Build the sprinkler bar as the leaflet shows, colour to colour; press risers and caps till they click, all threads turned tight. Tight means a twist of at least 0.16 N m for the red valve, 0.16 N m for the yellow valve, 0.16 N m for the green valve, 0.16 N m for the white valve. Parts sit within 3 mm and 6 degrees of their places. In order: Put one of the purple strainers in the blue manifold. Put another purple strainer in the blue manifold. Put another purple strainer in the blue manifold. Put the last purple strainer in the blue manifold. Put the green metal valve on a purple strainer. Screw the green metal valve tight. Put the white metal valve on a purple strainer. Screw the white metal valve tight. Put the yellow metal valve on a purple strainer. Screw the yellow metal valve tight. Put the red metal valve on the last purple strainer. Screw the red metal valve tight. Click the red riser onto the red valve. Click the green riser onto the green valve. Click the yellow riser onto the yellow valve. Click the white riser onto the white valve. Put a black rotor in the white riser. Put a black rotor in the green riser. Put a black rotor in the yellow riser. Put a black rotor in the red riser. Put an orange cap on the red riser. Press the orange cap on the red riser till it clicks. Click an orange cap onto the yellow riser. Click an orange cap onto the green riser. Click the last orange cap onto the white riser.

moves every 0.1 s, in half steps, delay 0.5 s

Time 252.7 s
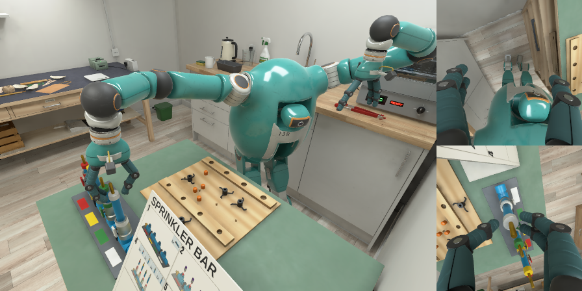C532 R442601358491599493411489455032t500475645i512524647m488524647e459560434 L627578439500600500406500467126t500575645i512426647m488426647e691538471

R587548541503508500500
R586554536501508499500i500501500m500501500
R583554536500510500500
R583556536500510500500
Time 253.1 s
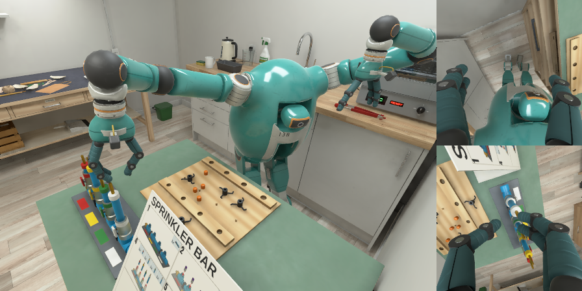C532 R451591362490599493410488457022t500480644i512520646m488520646e457556439 L628578439500600500406500467126t500575645i512426647m488426647e691538471

R580556536501508499500
R580556536501508499500
R579556535500508500500
R580556533500508500500
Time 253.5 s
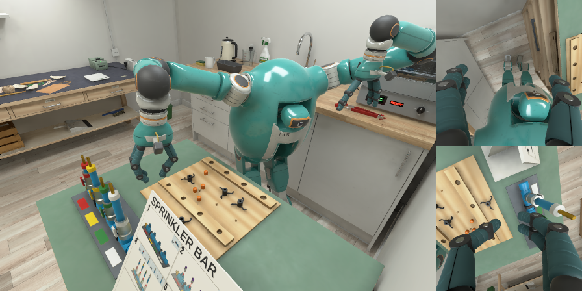C532 R469602371488599494408487463027t500477646i512522647m488522647e455553446 L628578439500600500406500467126t500575645i512426647m488426647e691538471

R581558535500508500500
R580558536500508500500
R579558535501508501500
R579558535501508501500
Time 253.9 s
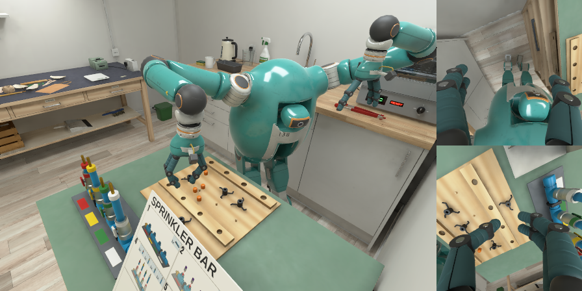C532 R487614379487599495406486469027t500477646i512522647m488522647e455554445 L628578439500600500406500467126t500575645i512426647m488426647e691538471

R577556533500508500500e526536448
R573552531500506500500e527540449
R566546530500506500500e531544451
R551540524503506500500
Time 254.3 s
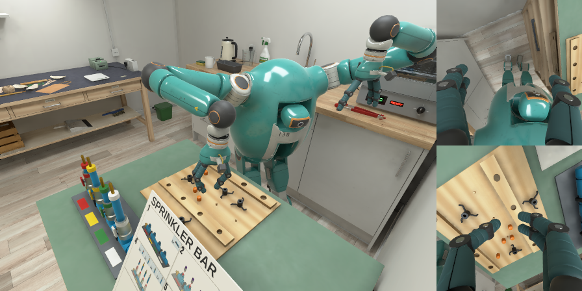C532 R505626387486599496404485475027t500477646i512522647m488522647e457560437 L628578439500600500406500467126t500575645i512426647m488426647e691538471

R537526515500504500500
R518514508
R505504503
R500500500
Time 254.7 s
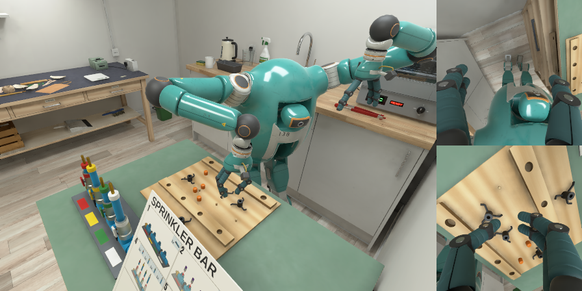C532 R520637394485599496403485479027t500477646i512522647m488522647e461567428 L628577439500600500406500467126t500575645i512426647m488426647e691538471

hold
R499504499
R499520501501500499500
R497538503
